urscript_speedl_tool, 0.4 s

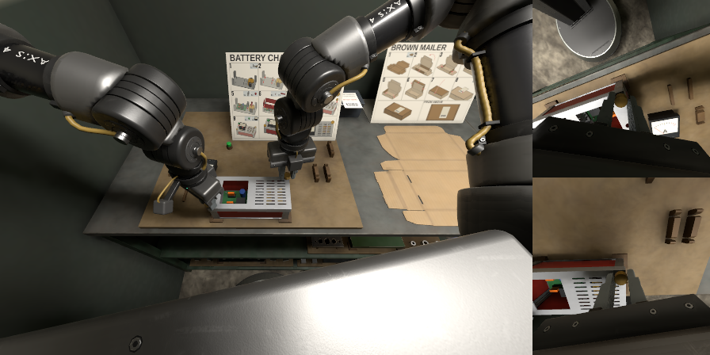R 61 428 309, 0 100 0, 98 0 19, 22. L -153 428 221, 0 100 0, -82 0 57, 22. Base. Head -11 55. Camera 543, 0 82 57, 100 0 0

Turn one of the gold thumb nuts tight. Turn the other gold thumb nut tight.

speedl(in_tool([0.000, 0.001, 0.000, 0.00, 0.00, -0.01]), a=5) # right
rq_move(219) # right
speedl(in_tool([0.000, -0.003, -0.002, 0.00, 0.00, 0.01]), a=5) # left
rq_move(219) # left
set_base([0.000, 0.000, 0.000])
set_head([0.00, 0.00])
